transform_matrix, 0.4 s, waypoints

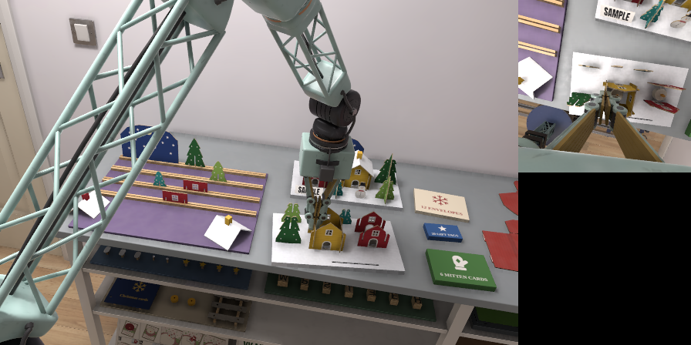R 665 -420 85, 0 1 -100, 14 -99 -1, 1. Camera -255 -398 857, 81 12 -57, 18 -98 5
matrix: 0.991 0.137 -0.001 0.665 0.137 -0.991 0.006 -0.420 0.000 -0.006 -1.000 0.085; gripper: 0.001

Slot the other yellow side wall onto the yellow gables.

matrix: 0.991 0.137 0.002 0.666 0.137 -0.991 0.005 -0.421 0.002 -0.004 -1.000 0.072; gripper: 0.000
